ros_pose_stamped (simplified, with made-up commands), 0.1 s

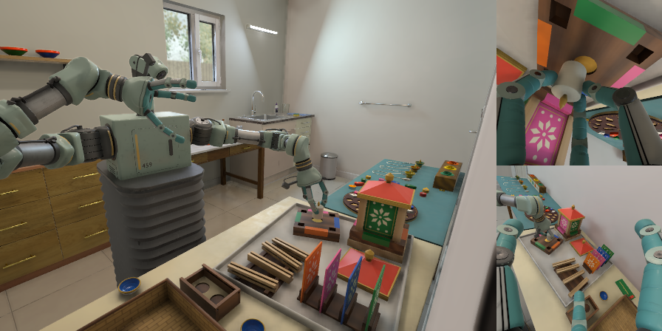R 402 -32 465, 53 80 -28, 77 -60 -23, 142, tips 0 -82 147, 71 41 147, -71 41 147. L 520 420 95, 37 15 -92, -93 13 -35, 27, tips 0 12 147, 35 -19 147, -11 -6 147. Base. Camera 1003 -358 521, -71 63 -30, 66 75 1
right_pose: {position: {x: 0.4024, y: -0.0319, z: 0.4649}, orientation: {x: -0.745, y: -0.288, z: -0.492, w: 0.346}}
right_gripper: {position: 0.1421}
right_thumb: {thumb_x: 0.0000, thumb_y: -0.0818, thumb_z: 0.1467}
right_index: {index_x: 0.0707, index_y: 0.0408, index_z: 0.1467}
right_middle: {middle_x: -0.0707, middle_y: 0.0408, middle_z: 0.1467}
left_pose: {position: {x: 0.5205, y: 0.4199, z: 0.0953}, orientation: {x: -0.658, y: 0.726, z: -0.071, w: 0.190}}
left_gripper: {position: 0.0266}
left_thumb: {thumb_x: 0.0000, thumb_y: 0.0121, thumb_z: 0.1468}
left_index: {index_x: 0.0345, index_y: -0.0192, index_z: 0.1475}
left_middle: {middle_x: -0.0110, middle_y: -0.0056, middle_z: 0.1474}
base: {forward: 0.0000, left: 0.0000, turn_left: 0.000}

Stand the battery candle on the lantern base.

right_pose: {position: {x: 0.4029, y: -0.0323, z: 0.4647}, orientation: {x: -0.746, y: -0.287, z: -0.492, w: 0.346}}
left_pose: {position: {x: 0.5127, y: 0.4321, z: 0.0879}, orientation: {x: -0.664, y: 0.721, z: -0.067, w: 0.187}}
left_gripper: {position: 0.0119}
left_thumb: {thumb_x: 0.0000, thumb_y: 0.0063, thumb_z: 0.1441}
left_index: {index_x: 0.0200, index_y: -0.0115, index_z: 0.1436}
left_middle: {middle_x: -0.0002, middle_y: -0.0029, middle_z: 0.1424}
